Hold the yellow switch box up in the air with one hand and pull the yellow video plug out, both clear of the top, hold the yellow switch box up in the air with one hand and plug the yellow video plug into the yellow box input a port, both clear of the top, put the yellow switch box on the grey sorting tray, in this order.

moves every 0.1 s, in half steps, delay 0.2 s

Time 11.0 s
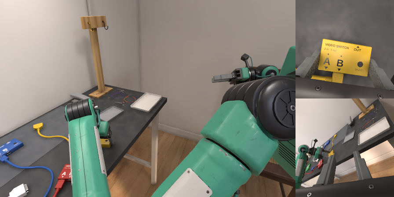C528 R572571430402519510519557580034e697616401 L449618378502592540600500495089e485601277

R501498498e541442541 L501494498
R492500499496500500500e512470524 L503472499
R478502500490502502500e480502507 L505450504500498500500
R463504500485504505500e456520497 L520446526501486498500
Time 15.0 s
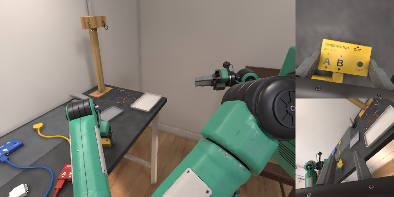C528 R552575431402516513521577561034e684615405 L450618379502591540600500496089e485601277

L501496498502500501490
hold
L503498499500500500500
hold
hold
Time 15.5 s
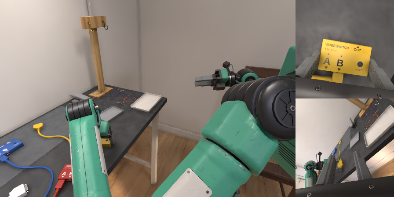C528 R552575431402516513521577561034e684615405 L450618379502591541600500496089e485601277

hold
R494500500497500501500 L503472499
R486502498493502501500 L505448504500496500500
R478502500490504502500 L520446526499486497500
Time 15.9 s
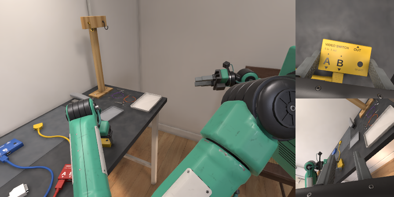C528 R551576432402516513520578559034e683615405 L450614379502591541600500496089e484600278

R473504502488504504500 L534452549500474496500
R467506501486504503500 L541462563500466496500
R461506501483506504500 L544470566500464496500
R459508500483506504500 L544474566500464494500e465484559
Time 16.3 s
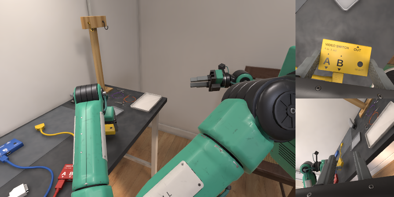C528 R544577432402515515521584550034e675617402 L457605391496592540598497517089e477597286

R459508500483506504500 L544474566502464494500e464480565
R458506502482506506500 L544474566500464496500e461470568
R458506502481506505500 L546472567500464496500
R458508502481506503500 L544472566500464494500
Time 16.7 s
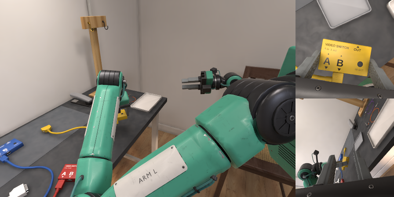C528 R534579433402514517519591537034e664620397 L467600406489592537589493544089e469591300

R458508502483506504500 L544474566500464494500
R459508500482506506500 L545474564500464494500e472452584
R461508501483506504500 L542476561502466494500e488476590
R461506501483506504500e457496484 L542476561502466494500e505504602
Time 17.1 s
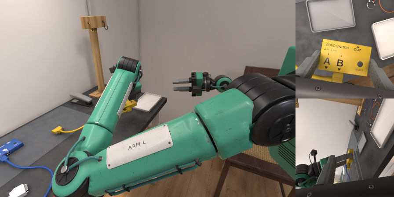C528 R525581433403513519518595525034e653621392 L475596419484593533576490565089e461580318

R458508502483506504500e463490495 L545474564500464494500e512500607
R455506503485504505500e469482507 L546472567500464494500e512488607
R457506504488504504500e474478515 L544474561500466496500e516486598
R462504504490502502500e482474523 L538478550500472496500e515484578
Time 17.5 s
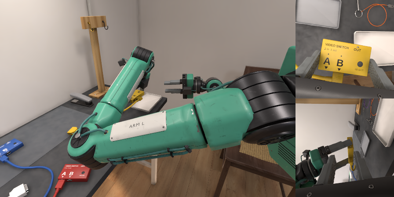C528 R514584434403513521516598511034e644620390 L485590435479594527552487584089e463579340

R466502503e483476521 L529482536501480498500e510482554
R475500503e484482517 L516490518501490498500e504488528
R482500501e491484516
R491498501e495488511
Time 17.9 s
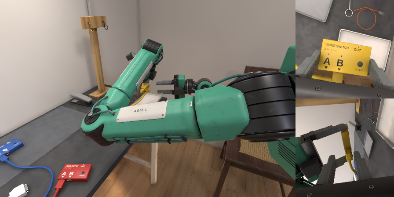C528 R507585436403513522515599508034e640615394 L490588442477594524541487590089e465576353

Re498494506
R503498497
hold
hold
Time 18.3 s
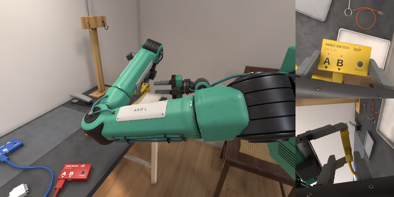C528 R506585436403513522515599508034e640614395 L490588442477594525541486590089e465576353

hold
hold
hold
L502496496
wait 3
Re502494510
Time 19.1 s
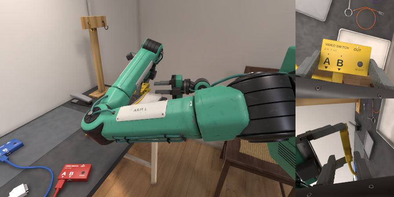C528 R506585436403513522515599508034e640614395 L490588441477594525541486590089e465576353

Re510486524
Re515480532
R499498497500500500497e510480528
R487504490e494488510
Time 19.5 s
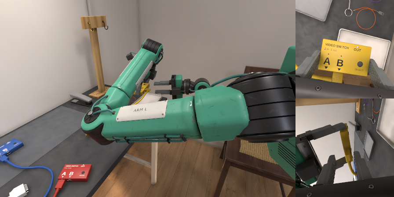C528 R506585436403513522515598508034e642612399 L490588442477594525541486590089e465576353

R475510487500502500500e479494493
R469508491
R468504498
R471504501e478482506
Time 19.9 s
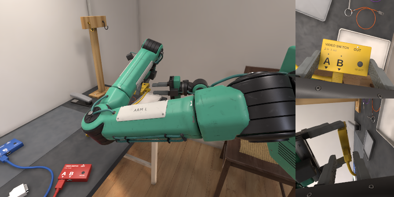C528 R501587434403513522515598508031e639610399 L490588442477594525541486590089e465576353

R480502502e485480511
R491500501e492488508
hold
hold
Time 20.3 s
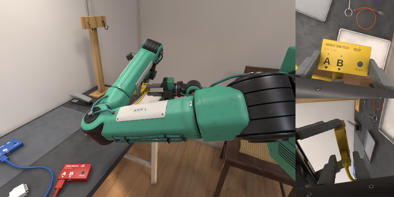C528 R496588435404513523515598508031e635607400 L490588442477594525541486590089e465576353

R503496499501500503468
hold
R503498499500500500500
hold
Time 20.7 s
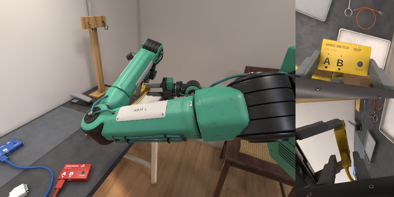C528 R495588435403512523514599508013e635607400 L490588442477594525541486590089e465576353

hold
hold
hold
R503496497
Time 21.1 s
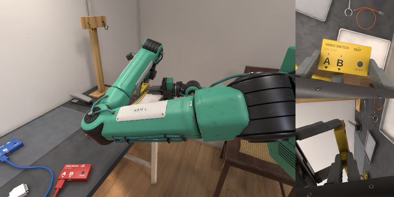C528 R495588435403513523515599508009e635607400 L490588442477594525541486590089e465576353

R511496494
R522494490499498497500
R530494484 L498498499501498503500
R537492483
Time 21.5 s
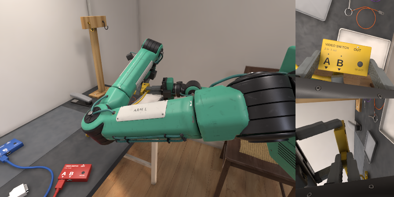C528 R497588435404514522516598508009e636608400 L491588441478595524541486590089e465576353

R537494483
R527496483
R514498482
R502498479501502503500e498508488
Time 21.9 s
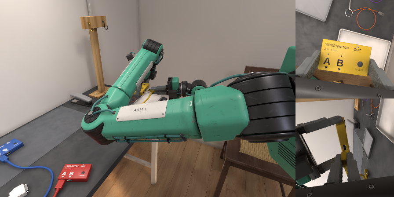C528 R504587431403514522516598508009e642612399 L490588441477594524540486591089e465576353

R490500478e488504486
R480502481e479500487
R475502492e479492498
R478502502e483482510
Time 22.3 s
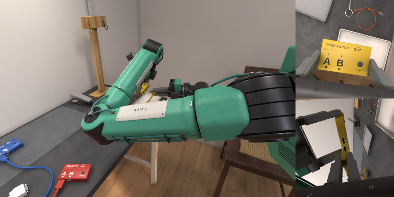C528 R502587428403513523515598508009e639613396 L490588441477594524540486591089e465576353

R481500505e487478516
R488498504e491480516
R495498502
hold
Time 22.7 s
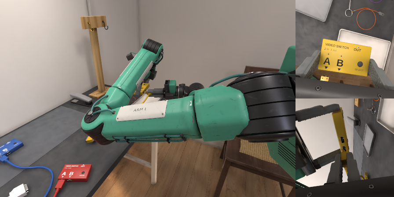C528 R497588428404513523515598508009e637610398 L490588442477594524540486591089e465576353

hold
hold
hold
hold
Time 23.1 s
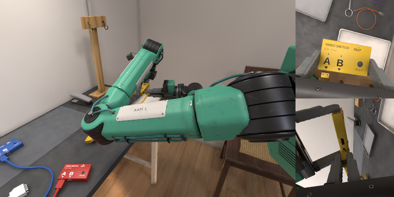C528 R496588429404513523515598508009e637609398 L490588441477594524540486591089e465576353

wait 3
R498498499
R496500500
R496498500e496490509
R496496498e498488514
R496498500
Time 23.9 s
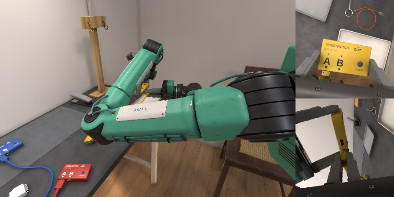C528 R495589429404513523515598508009e636609399 L490588441477594524540486591089e465576353

R496498500
hold
R498498499
hold
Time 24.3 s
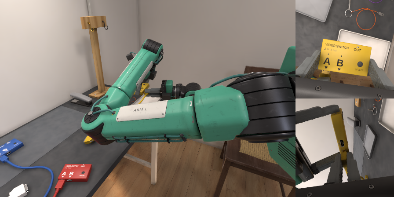C528 R494589429404513523515598508009e636608400 L489588442476594525541486590089e465576353

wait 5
Re500488511
Re504480521
Re504476526
R496498500499500502500
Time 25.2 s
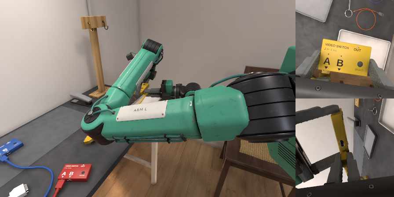C528 R494589429404513523515598508009e636606402 L489588442476594525541486590089e465576353

R485498505501500503500
R480500507501502503500
R479500509501502503500e477488497
R480500507501502503500e480484502
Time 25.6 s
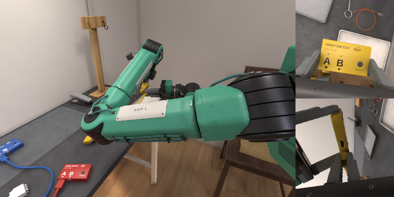C528 R492589430403512523514599508009e635604403 L489588442476594525541486590089e465575352

R482500508e481482505
R482500506e482482506
R487498505e484486502
R495496502e491488505
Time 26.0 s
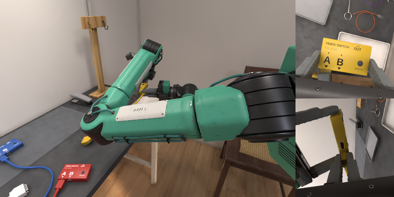C528 R491589431403510524513599509009e634603404 L488588442475593526541486590089e465575352

R508496497499498497500
R516494492
R519494491499498497500
R515496489
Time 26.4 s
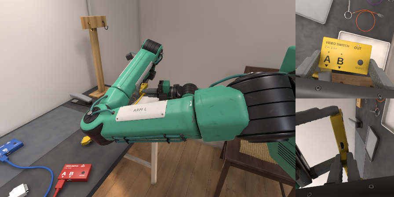C528 R492589431404512523514599508009e636602405 L490588441477594524540486590089e465576353

R512496492
hold
hold
R509496493500498500526
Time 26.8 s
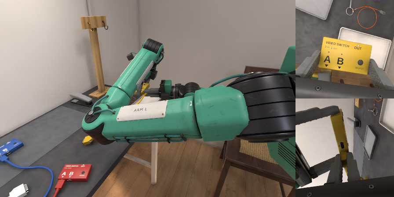C528 R493589430404513523515598508009e637603406 L491588441478595524539487591090e465576353

hold
hold
hold
R505498498
